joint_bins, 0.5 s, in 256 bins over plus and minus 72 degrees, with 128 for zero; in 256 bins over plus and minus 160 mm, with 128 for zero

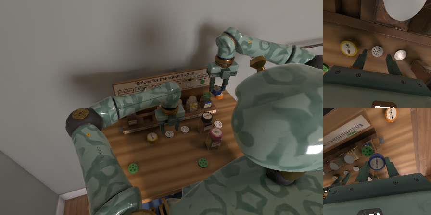R joints 120 35 -91 88 -119 122 -158, 557 -186 159, -1 0 -100, -18 -98 1, 44. L joints 108 23 -95 102 126 -103 110, 488 59 38, -1 0 -100, -1 -100 0, 54. Torso joints 219. Base. Camera 60 209 609, 70 -19 -69, -28 -96 -2

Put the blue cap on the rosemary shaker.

127 119 127 116 128 126 126 84 128 128 128 128 128 128 128 124 128 128 128 128
